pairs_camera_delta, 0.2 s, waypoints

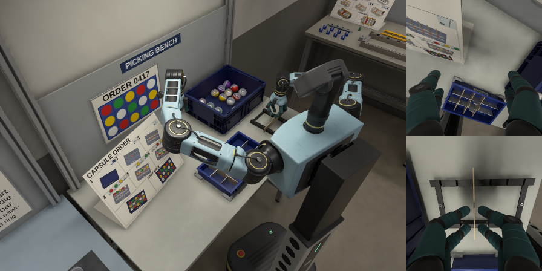R 391 -122 1599, 0 69 72, 75 48 -46, 12, tips 19 -14 130, 19 14 131, -19 14 131, -19 -14 130. L -114 -80 1338, 0 69 72, 29 -69 66, 112, tips 19 66 131, 19 -66 131, -19 -66 131, -19 66 131. Base. Camera 1160, 0 -69 -72

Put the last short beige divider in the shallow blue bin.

R: position x=-1 y=+8 z=+7 grip=+1 thumb thumb_x=+0 thumb_y=+0 thumb_z=+0 index index_x=+0 index_y=+0 index_z=+0 middle middle_x=+0 middle_y=+0 middle_z=+0 ring ring_x=+0 ring_y=+0 ring_z=+0 | L: position x=+0 y=+0 z=+0 thumb thumb_x=+0 thumb_y=+0 thumb_z=+0 index index_x=+0 index_y=+0 index_z=+0 middle middle_x=+0 middle_y=+0 middle_z=+0 ring ring_x=+0 ring_y=+0 ring_z=+0 | base forward=+0 left=+0 turn_left=+0.0
